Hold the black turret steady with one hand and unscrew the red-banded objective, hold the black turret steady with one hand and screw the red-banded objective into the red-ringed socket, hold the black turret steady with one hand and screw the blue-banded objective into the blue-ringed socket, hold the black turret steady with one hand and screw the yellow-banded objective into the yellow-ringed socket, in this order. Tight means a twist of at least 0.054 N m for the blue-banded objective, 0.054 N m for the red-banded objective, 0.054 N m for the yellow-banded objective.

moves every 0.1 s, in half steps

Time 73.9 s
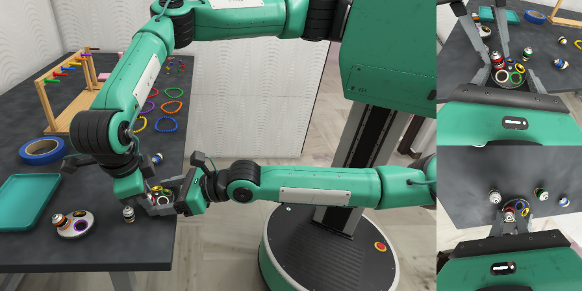C533 R465608357516594529469477592027e473529428 L467614364410541514515500599079e609578347

R502496502482394469500 Le496496501
R502496500482394469500
R502496500484396468500
R504500501484396468500
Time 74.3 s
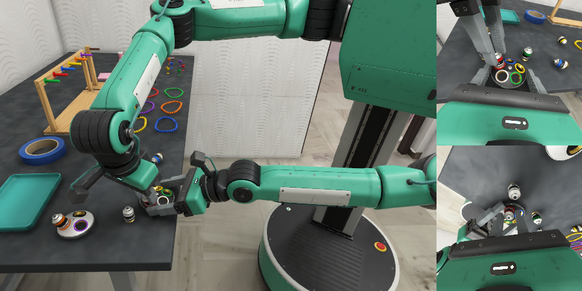C533 R465608357516594530407505536027e473529428 L467614364410541514515500599079e609578347

R504498501482394467500
R502498502482394467500
R502496502482396467500
R502496500482396467500
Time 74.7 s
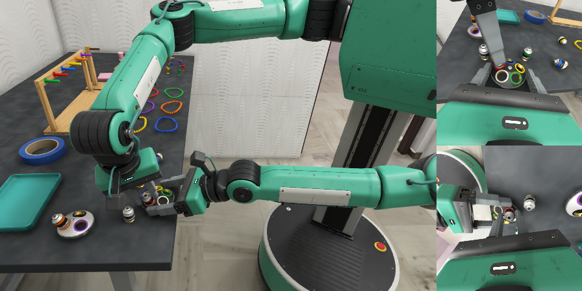C533 R465608357516594530412528460027e473530429 L467614364410541514515500599079e609578347

R504496501482394467500
R504498503482394469500
R502498502482394469500
R502498500484394468500e503502490
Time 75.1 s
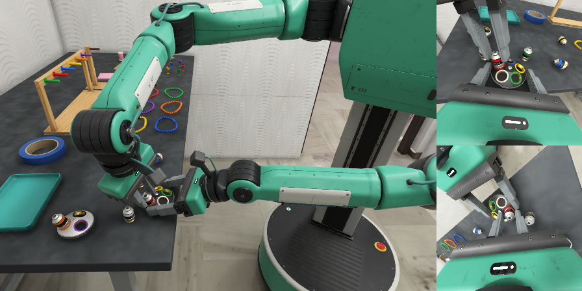C533 R465608357515594529473532409027e473532430 L467614364410541514515500599079e609578347

R504496501484394468500
R504496501484396468500
R502498502484398468500
R502498500484408472500
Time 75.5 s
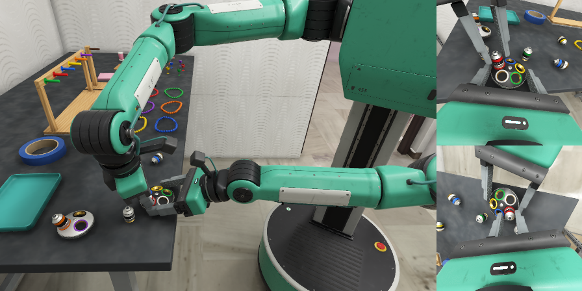C533 R465608357516594530550518415027e473532429 L467614364410541514515500599079e609578347

R502496500487422476500
R504498501492454487500
R504498501
R502498502500498500500
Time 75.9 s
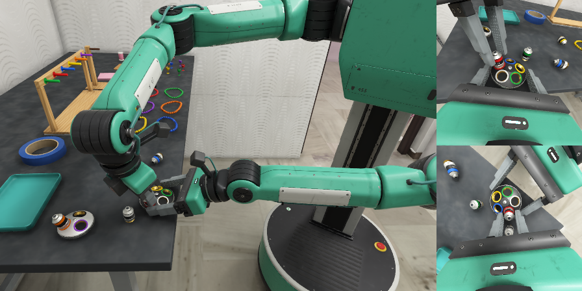C533 R465608357516594529578506438027e473533430 L467614364410541514515500599079e609578347

hold
hold
R504496501502504502490
R504496501503514504500
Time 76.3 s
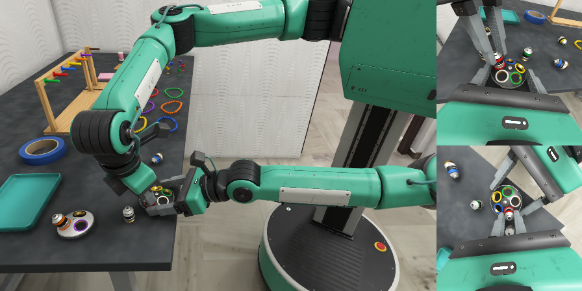C533 R465608357515594530577507437021e473533430 L467614364410541514515500599079e609578347

R502496500508548515500
R502496500513584526500e501494492
R502496502516602532500
R502496500516606532500
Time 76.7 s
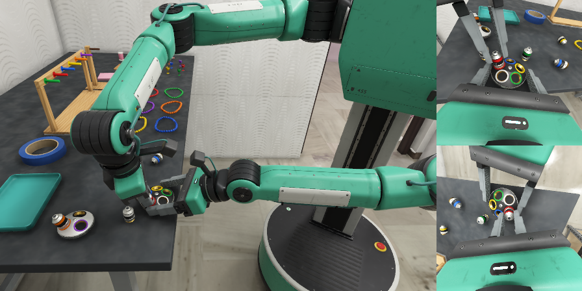C533 R465608357515594530526525407021e473532429 L467614364410541514515500599079e609579347

R502496500516606532500
R502496500516606532500
R504496501518606533500
R504496501518604533500e503492490
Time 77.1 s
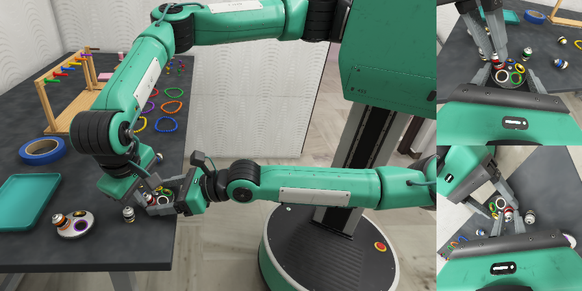C533 R465608357516594530448534421021e473532429 L467614364410541514515500599079e609579347

R504496501516604532500
R502496502516606532500
R502496502518606533500
R502496502518606533500
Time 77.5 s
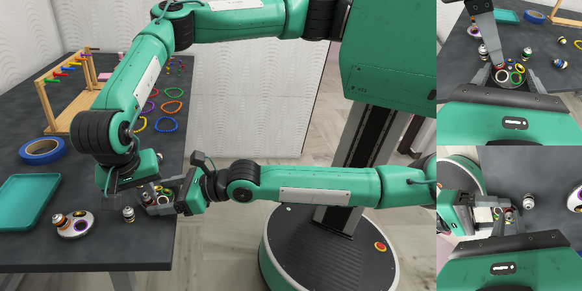C533 R465608357516594530403521485021e473530429 L467614364410541514515500599079e609578347

R504496501518606533500
R504496501518606533500
R504496501518604533500e503494492
R504496503518604533500
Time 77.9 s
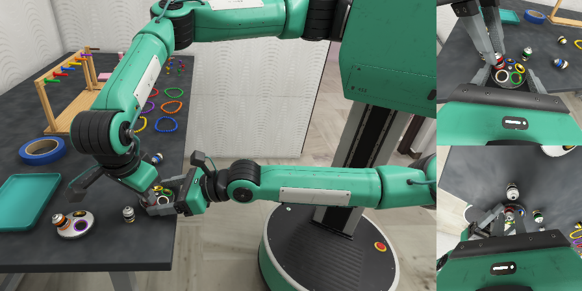C533 R465608357516594530419495558021e473529428 L467614364410541514516500599079e609578347

R504496503516606532500
R504496501516606532500
R504496501516606530500e502492488
R504496501518606531500 Le496496501
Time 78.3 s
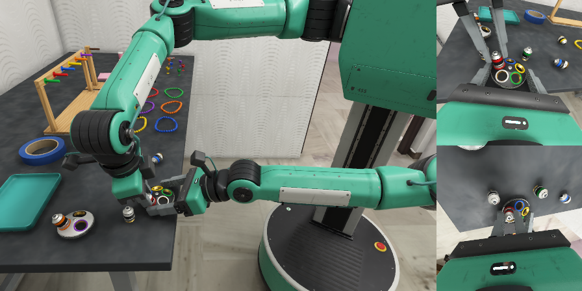C533 R465608357516594529485473595021e473528428 L467614364410541514515500599079e609578347

R502496500518606533500
R502496500516604532500
R504496503516604532500
R504496503516604532500
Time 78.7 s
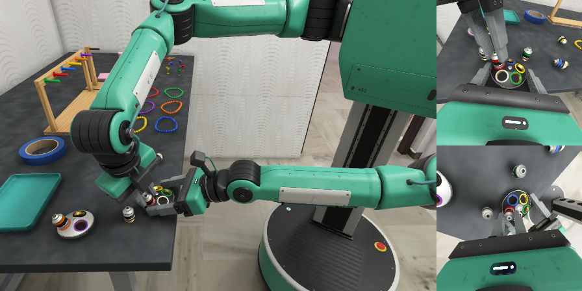C533 R465608357516594529561468573021e473526428 L467614364410541514515500599079e609578347

R504496501516594528500
R502496500513578524500
R502496500508546513500
hold
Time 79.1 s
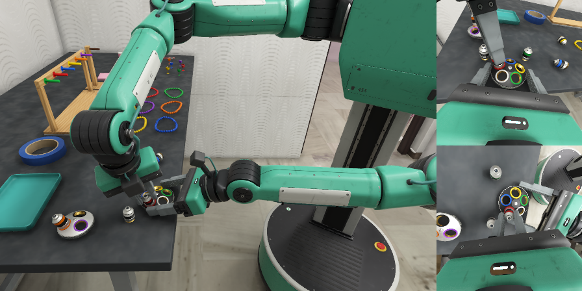C533 R465608357516594529590474535021e473525427 L467614364410541514515500599079e609578347

R504496501500502500500
hold
R504496501500500500510
R502496500500496500506
R502496500497486496500
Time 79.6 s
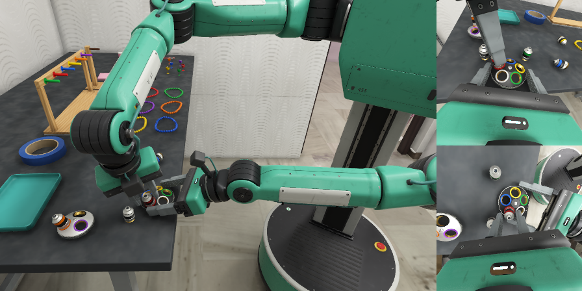C533 R465608357515594529590474536027e473525427 L467614364410541514515500599079e609578347

R504496503492452485500
R504498503487416474500
R504498501484398470500
R502496500482396467500
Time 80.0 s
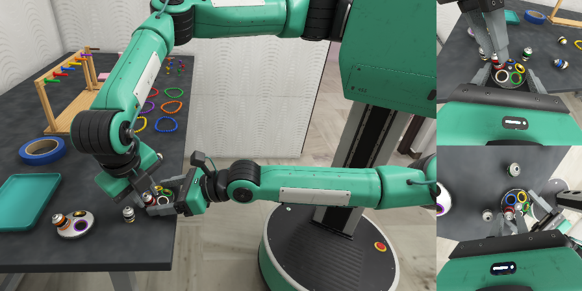C533 R465608356516594529555467577027e473526428 L467614364410541514515500599079e609578347

R502496502482396467500
R502498502482394467500e501506492
R504498503482394469500 Le496496501
R504496501482394469500
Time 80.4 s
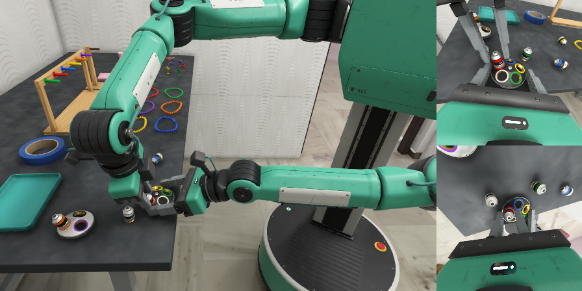C533 R465608357516594529478474594027e473527428 L467614364410541514515500599079e609579347

R504494501482396467500
R502498502484396468500
R502498500484394468500
R502498500482394469500
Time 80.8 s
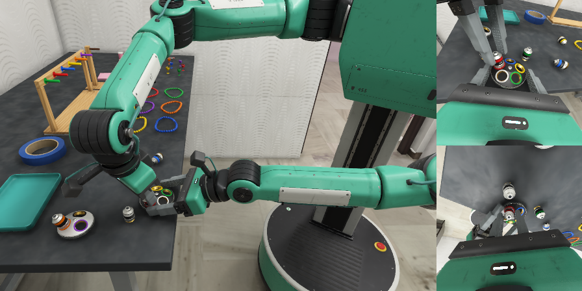C533 R465608357516594530415498553027e473529428 L467614364410541514515500599079e609578347

R504498501482396467500
R502496502482396467500
R502498502482394467500
R502496500482394467500
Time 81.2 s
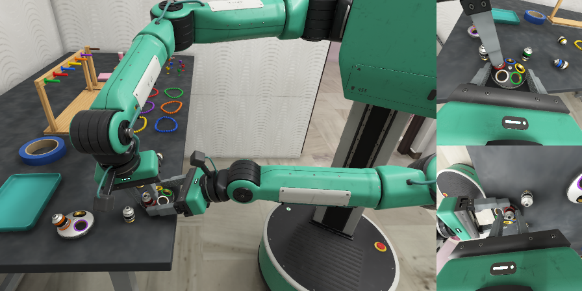C533 R465608357516594529405523479027e473531429 L467614364410541514515500599079e609578347

R504498501484396468500e503500490
R504498501484396470500
R502496500482396469500
R502496502482394467500
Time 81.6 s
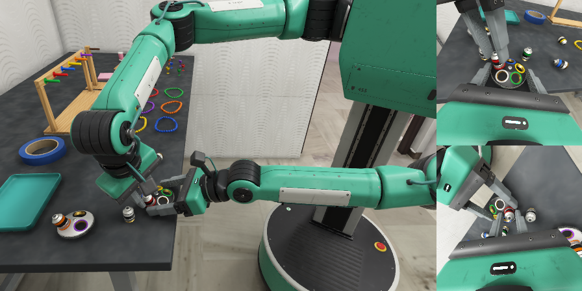C533 R465608356515594530454533418027e473531429 L467614364410541514515500599079e609578347

R502498502482394467500
R504498501484394468500
R504498501484396468500
R504496501484398468500
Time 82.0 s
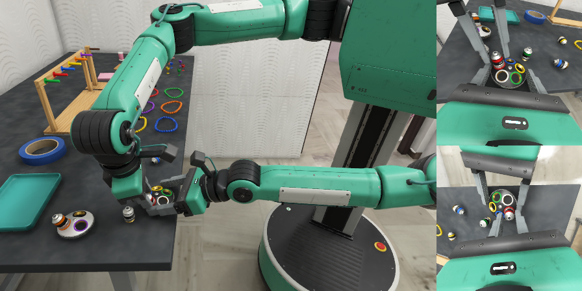C533 R466608357516594530532524408027e473532429 L467614364410541514515500599079e609578347

R502496502484408472500
R502498502487422476500
R502498500492454487500
R504498499497482496500
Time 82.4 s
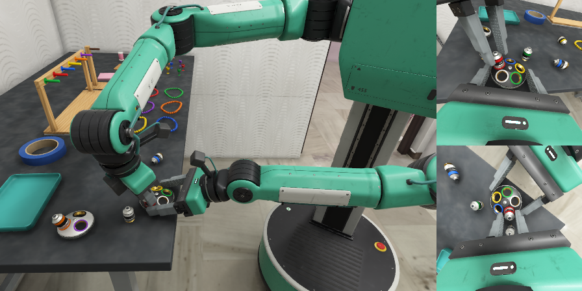C533 R465608357516594529578506437027e473533430 L467614364410541514515500599079e609578347

R504496501500498500500
hold
R502496502500502500489
R502498502500504502500
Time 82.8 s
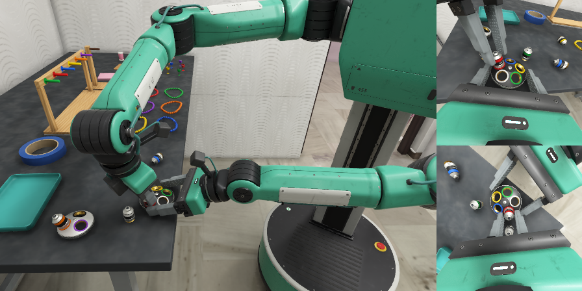C533 R465607357516594529578506438021e473533430 L467614364410541514515500599079e609578347

R502498500503514504500e503496492
R502498500508548515500
R502498500513582526500
R502498500516598530500
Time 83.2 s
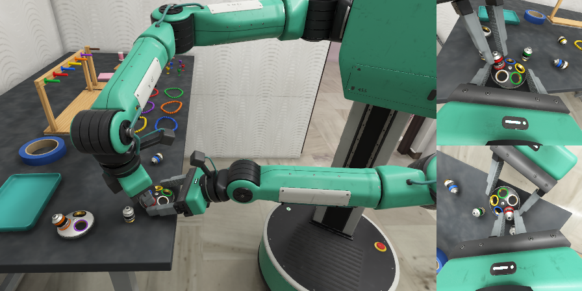C533 R465607357516594529553517417021e473532429 L467614364410541514515500599079e609578347

R502498500516602532500
R502498500516604532500
R502498502516604532500e501494492
R502496502516602532500
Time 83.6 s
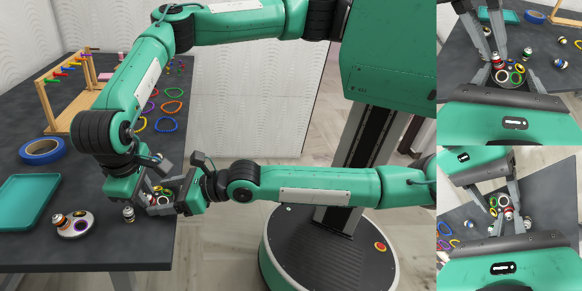C533 R465608356516594529478533408021e473532429 L467614364410541514515500599079e609578347

R504496503518602533500
R504496503518602531500
R504496501516602530500
R504496501516604532500
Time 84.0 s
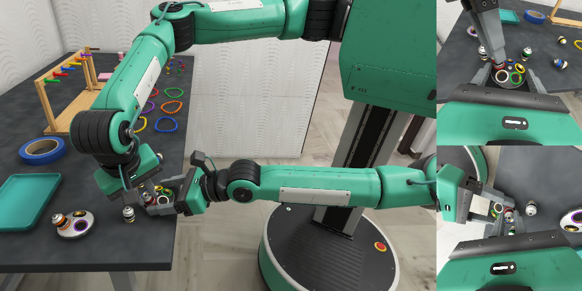C533 R465608356516594529416529454021e473531429 L467614364410541514516500599079e609578347

R504496503518604533500e502494488
R504496503518602531500
R504496501516602530500
R504496501516604530500
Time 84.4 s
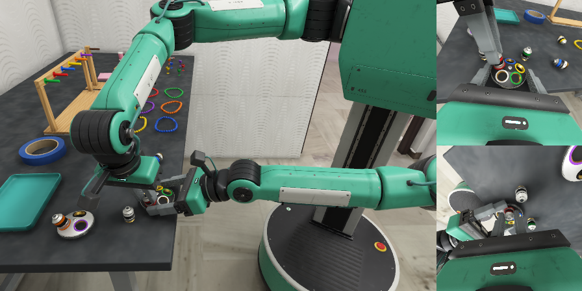C533 R465608356516594529404507527021e473529429 L467614364410541514516500599079e609578347

R504496503516604530500
R504496503518602531500
R504496503518602531500e503490490
R504496501516604530500
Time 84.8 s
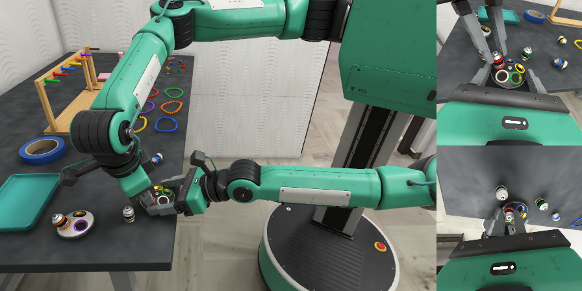C533 R465608357516594529449482584021e473528428 L467614364410541514516500599079e609578347

R504496501516604532500
R504498501516602530500
R504496501516598530500
R504496501513582526500
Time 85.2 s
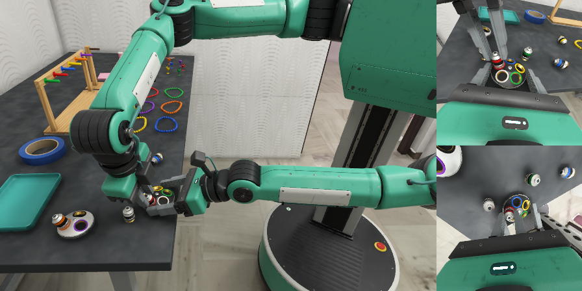C533 R465608357516594529524468591021e473527428 L467614364410541514515500599079e609578347

R504496501510564519500
R504496503508554515500
R504496503508552515500
R504496501508552515500
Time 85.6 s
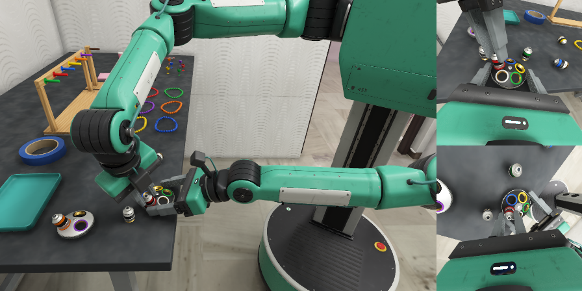C533 R465608357516594529564468570021e473526428 L467614364410541514515500599079e609578347

R504496501508552515500e502496486
R504496501510552515500
R502496500508548515500
R502496500505532511500
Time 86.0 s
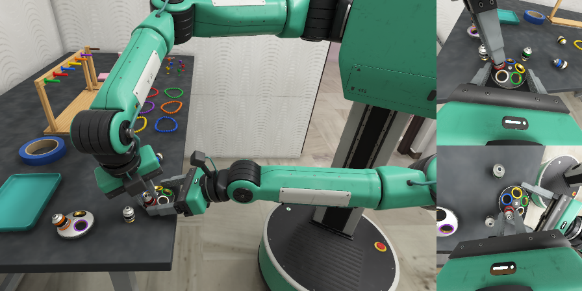C533 R466608356516594529588473540021e473525427 L467614364410541514516500599079e609578347

hold
hold
hold
R502498500500500500510
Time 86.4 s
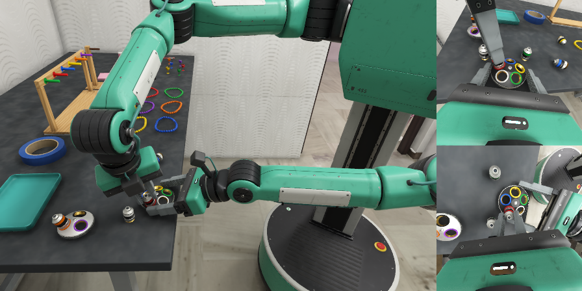C533 R465608356516594529590474535021e473525427 L467614364410541514516500599079e609578347

R502498502500500500506
hold
hold
R502492498
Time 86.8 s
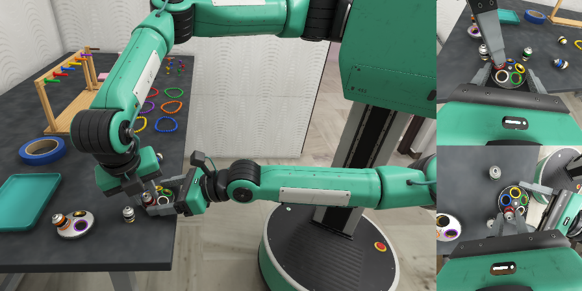C533 R465608357516594529590474535027e473525428 L467614364410541514515500599079e609578347

R503486496
R500478498500494498500
R497472506499482494500
R497474522498462486504
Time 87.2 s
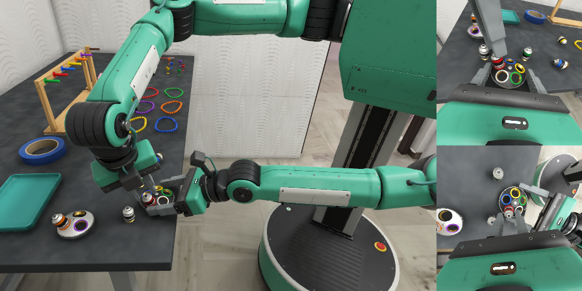C533 R465603357516594530586471543027e473524428 L467614364410541514515500599079e609578347

R496486544497436473500
R496496558499418466506
R498498564497414461500
R498498562495414461503
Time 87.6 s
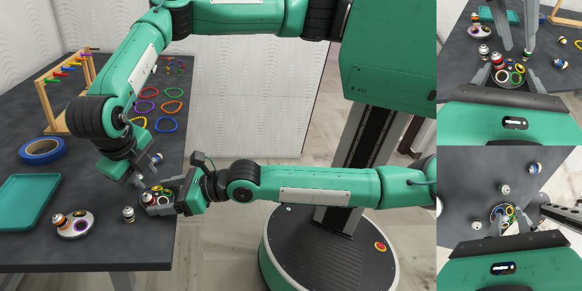C533 R463603369520590538539457581036e471525434 L467614364410541514515500599079e609578347

R498498562493416459500e494502529
R498498562494416455500
R498496562492418453500
R496498562490420452505
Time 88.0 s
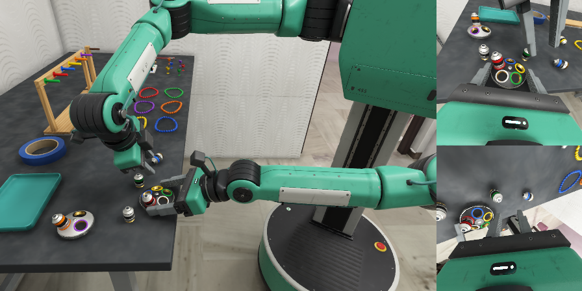C533 R462603382523585546472460587041e470526441 L467614364410541514515500599079e609578347

R496498564490420450500
R498498562491420448500
R498498560491424446500
R499498552492436455503
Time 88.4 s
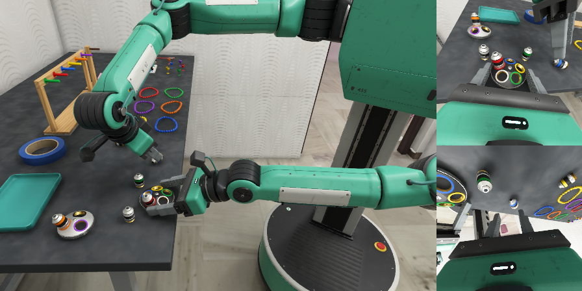C533 R461603394526579555419487558044e469527449 L467614364410541514515500599079e609578347

R499498538492454467500
R499496522495472479500
Re501494496
hold
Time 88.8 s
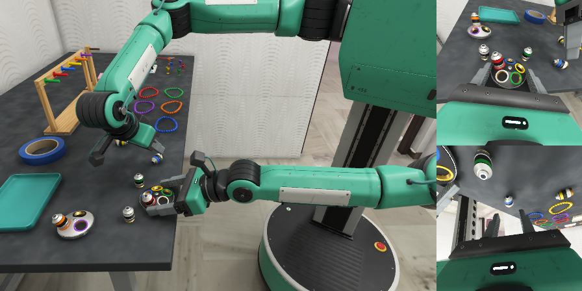C533 R460603398527578557410500543044e469527452 L467614364410541514515500599079e609578347

hold
hold
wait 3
R504508503
R503518504
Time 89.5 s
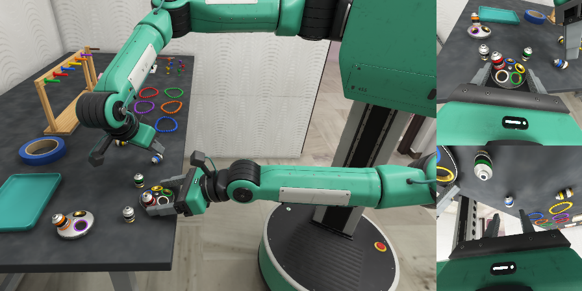C533 R461603398527578557410500543044e469527451 L467614364410541514515500599079e609578347

R501532506
R501540506
R503536506
R504524503
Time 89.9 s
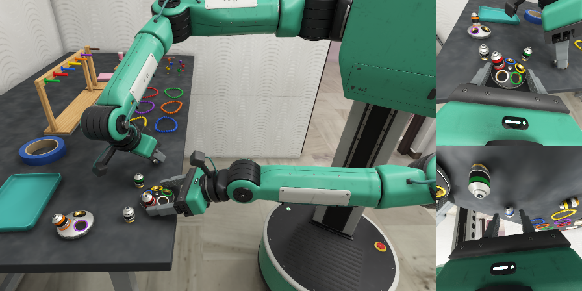C533 R460611399527578557410500543044e469530450 L467614364410541514515500599079e609578347

R504514503
R504508503
hold
hold
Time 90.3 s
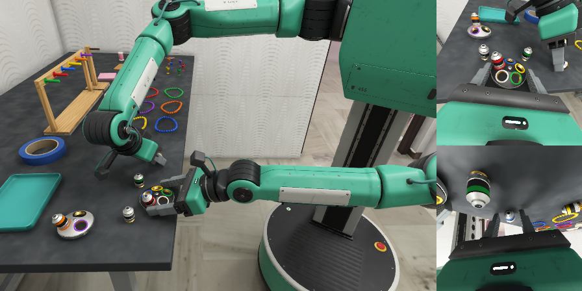C533 R461614400527578557410500543044e469531450 L467614364410541514515500599079e609578347

R502498500500500500469
hold
hold
hold
